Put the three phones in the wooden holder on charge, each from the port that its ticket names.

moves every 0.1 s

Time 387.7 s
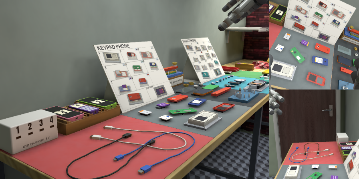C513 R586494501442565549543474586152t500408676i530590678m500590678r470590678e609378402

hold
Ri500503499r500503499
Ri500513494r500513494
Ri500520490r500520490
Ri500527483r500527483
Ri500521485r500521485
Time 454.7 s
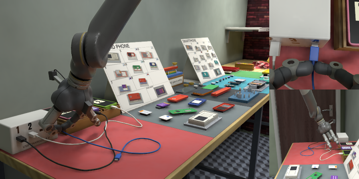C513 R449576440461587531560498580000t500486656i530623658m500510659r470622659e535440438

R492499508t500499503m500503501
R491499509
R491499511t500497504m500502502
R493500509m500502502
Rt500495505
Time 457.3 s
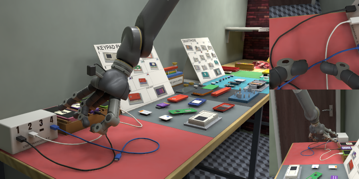C513 R472570429453583469436492576020t500477658i530625657m500520660r470623659e563434457

R517502494499464502500
R519502492499466502500
R526503488499472501500
R532506485499480501500
R530511485499489500500
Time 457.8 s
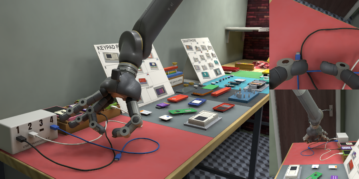C513 R487572422475581447405490529020t500477658i530625657m500521660r470623659e565439460

R524514488
R514514492
R507512496
hold
R500502500
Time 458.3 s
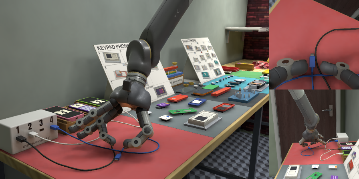C513 R493578419476581446404490528020t500477658i530625657m500521660r470623659e567442462

hold
R500500500
Rt500504500m500495500r500502498
R501503501500502500500t500502499i500499501m500496498r500501499
R501508501500503500500t500507496i500495505m500489494r500499501
R501512501500503500500t500501499i500499500m500497499r500502498
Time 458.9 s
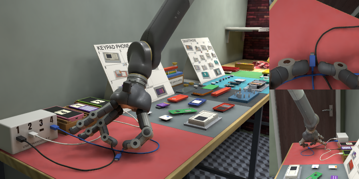C513 R493580419475581446405491530011t500480657i530623658m500515658r470622660e567443462

R501513500500503500500t500505498i500497502m500492497r500500499
R500510500t500500501i500503497m500504503r500503497
R500506500500501501500t500500501r500505496
Rm500505503r500504497
Rr500504496
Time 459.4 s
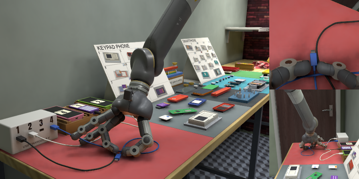C513 R493584419473580447406489533009t500482657i530624657m500515660r470625657e567447464

hold
Rt500505500m500495500r500501499
Rr500501499
Rm500495500
Rt500502499m500495498
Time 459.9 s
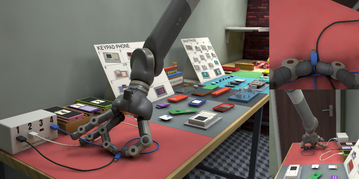C513 R493584419473581447406489533005t500485658i530624657m500513661r470624658e567447464

Rt500508495i500496504m500486491r500497502
Rt500513492i500493506m500477485r500494505
Rt500515490i500493506m500474482r500491508
R501501499499500499500t500516490i500492506r500490508
Ri500492506m500474482r500490508
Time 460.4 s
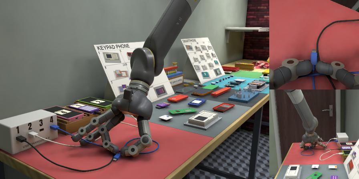C513 R493584419472581448406489533004t500485659i530617664m500513661r470620661e568447464

Ri500492506
Rt500517489i500492505r500490508
R501499499i500492505r500490507
R501494499i500492505
R501484498499503498500i500492504m500474482
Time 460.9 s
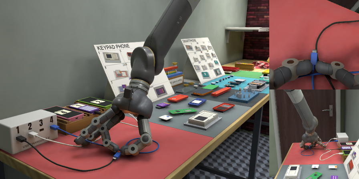C513 R493583419472580448406489533004t500485659i530604672m500512661r470614666e568446464

R501472499499508498500r500492505
R499467504499517498500i500496502r500492505
R495470510499525499500i500496502r500493504
R491477515499530499500i500496502r500494503
R489487520498533499500
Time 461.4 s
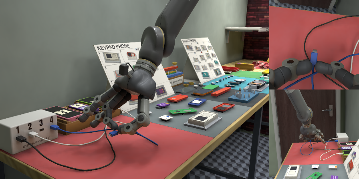C513 R490568423457581460424492564004t500484660i530596676m500512660r470602673e577432462

R488494521498534499500r500496502
R488497521499534500500t500518487r500496502
R487498520500534500500
R487499519499533500500e507514508
R487500519499533500500e504519509
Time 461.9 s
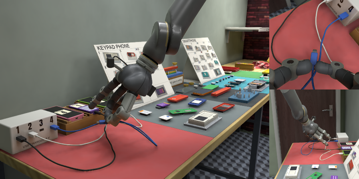C513 R483566435442581491478495597004t500484660i530595676m500512660r470597676e583434464

R486501520499534500500r500498500e496521507
R485501520499534500500
R483502521500534501500
R481503523500532501500
R480506526500529501500e471517496
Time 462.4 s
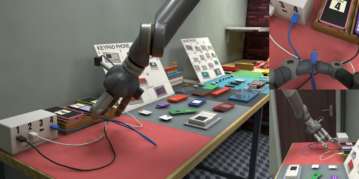C513 R475567448447581525540498592004t500484660i530595676m500512660r470595676e575443465

R480510524500523500500e473518496
R482517518500514500500
R485517512501506500500
R489511508501502500500
R493504505
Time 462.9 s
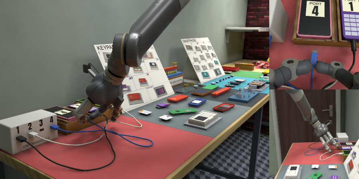C513 R467573458455581537561498579004t500484660i530595676m500512660r470595676e565452464

R497501502
hold
hold
R497500502500498500500
R494501504501496500500
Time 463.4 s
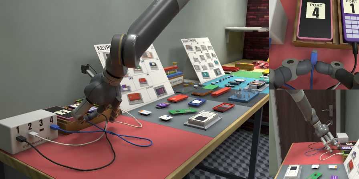C513 R465574458454581537560497580004t500484660i530595676m500512660r470595676e564452464

R494501505501496500500
R494500504500497500500
R495499504
R496500503
R497500502
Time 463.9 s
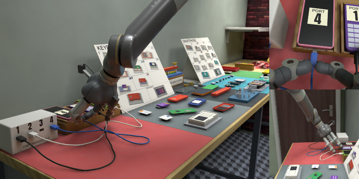C513 R462574461453581535556497583004t500484660i530595676m500512660r470595676e563452464

R497500502
R497500502
R497500502
hold
hold
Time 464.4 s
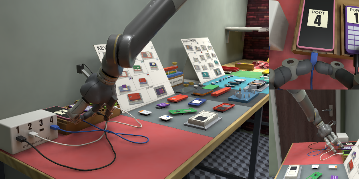C513 R461574461453581535556497583004t500484660i530595676m500512660r470595676e563452463

hold
R497500502
R496500502
hold
R495500503
R495500504
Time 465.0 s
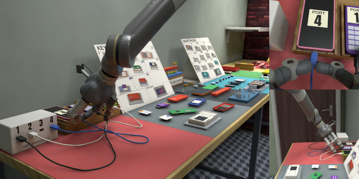C513 R461574461453581535556497583004t500484660i530595676m500512660r470595676e562452463

Re500504501
R494500504
hold
hold
R495500503
R496500502
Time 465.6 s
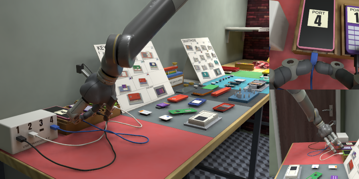C513 R461574461453581535556497582004t500484660i530595676m500512660r470595676e563453463

R497500503
hold
hold
R496500502
hold
R497500503
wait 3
R498500502
R499500501
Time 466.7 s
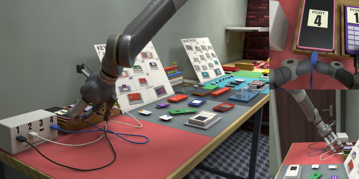C513 R461574461453581535556497583004t500484660i530595676m500512660r470595676e563453464

R500500500
R501500499
hold
R501500499
hold
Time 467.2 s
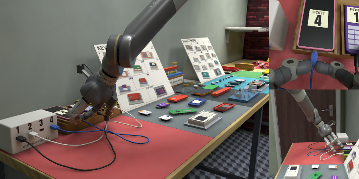C513 R462574461453581535556497583004t500484660i530595676m500512660r470595676e563453464

hold
R501500499
R502500499
R505500496
R508500494
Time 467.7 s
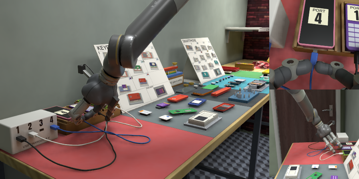C513 R463574460453581535556497583004t500484660i530595676m500511660r470595676e564452464

R507500495
R504500498
Rt500520486m500481491r500500501
hold
hold
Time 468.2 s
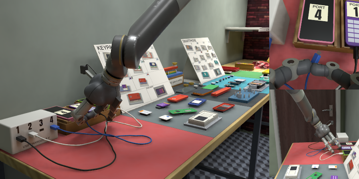C513 R465574459453581535556497583000t500485661i530595676m500503654r470595676e565452464

R500494499
R500487499500499500500
R501478500500496500500e511482500
R502472498500491500500
R507476489500483499500
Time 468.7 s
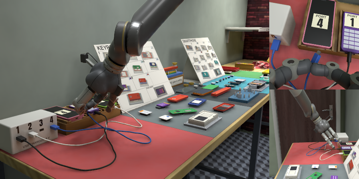C513 R465564457449581530548497588000t500485661i530595676m500503654r470595677e568445464

R512484478500475498500
R513492474500470499500
R512497475499468499500e515483498
R512499478499467498500e503477491
R511500479500466498500e489470482
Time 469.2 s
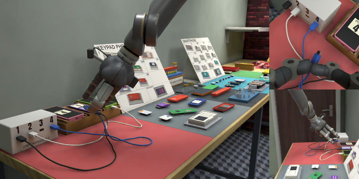C513 R471561445443582502498496600000t500485661i530595677m500503654r470595677e576432461

R509500479500466499500
R508500480500466499500
R508500481501466498500
R509501481501467498500
R509504480501467498500
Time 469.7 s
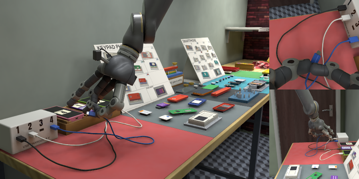C513 R477561432456584468434494575000t500485661i530595677m500503654r470595677e562421449

R509507481501467498500
R508510480501467499500
R507514479501467499500
R507519480501468499500t500519486m500482490
R506524482501470499500
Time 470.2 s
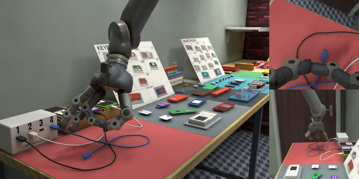C513 R482569420484585450403494522000t500486660i530595677m500504656r470595677e550427445

R505528486501476499500
R504529490501483500500
R502526494501491500500
R501521498501497500500
R500515499t500517488i500497501m500483491r500498501
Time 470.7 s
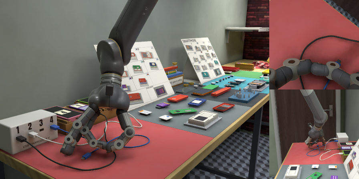C513 R483580417494586449400493500000t500486660i530595677m500504656r470597676e541439445

R500514499t500515489i500495502m500486493r500495502
R497512500t500511491i500504498m500492496r500502499
R496510501t500503495i500517491m500502501r500512493
R494509501t500495498i500530482m500512504r500524485
R493508502t500497498m500511505r500524484
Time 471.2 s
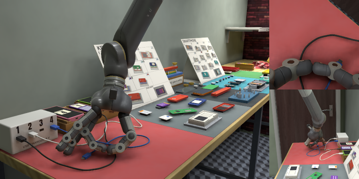C513 R484583417490586450401489500002t500485658i530615665m500510658r470602673e543440447

R491507502t500490501i500514489m500515504r500521486
R490505503t500492500i500506495r500524482
R490502502498502494500i500505496m500506500r500527479
R491498502498505494500t500498499r500529476
R497495500495512496500i500502498r500514487
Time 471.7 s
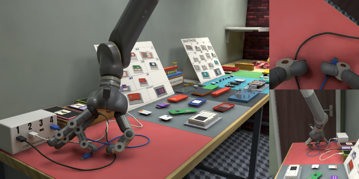C513 R481582417491585449400492505021t500477658i530624657m500522660r470625657e542441446

R502492500495519500500i500501499m500499500r500509491
R504493501495521502500r500504496
R501494501496518502500t500501500r500501499
R500495500497512502500r500496503
R501495500499507502500r500496504
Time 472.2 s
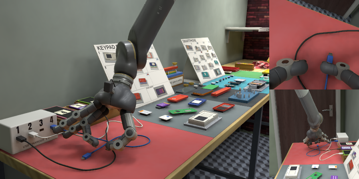C513 R481579417473581448407491534020t500477658i530625657m500521660r470626655e553439453

R501497501500504501500
hold
Rr500499501
hold
R500500500
R497498499500499500500r500500499
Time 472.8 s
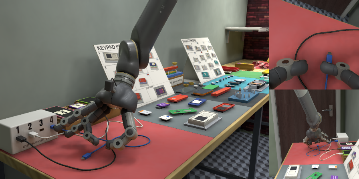C513 R481578417470581449408490538020t500477658i530625657m500521660r470624658e554438454

R493496498499496500500
R487495499499492500500r500502498
R483496502500490499500r500503496
R482503504500492499500
R485511505r500505494
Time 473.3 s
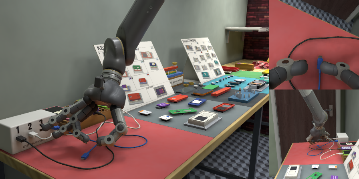C513 R475576418477581445404491527020t500477658i530625657m500521660r470620661e547441450

R492516504r500505494
R497516502r500505493
R500512500r500506492
R501508500t500504500m500496500r500507492
R503504499t500503499i500498502m500494498r500504496
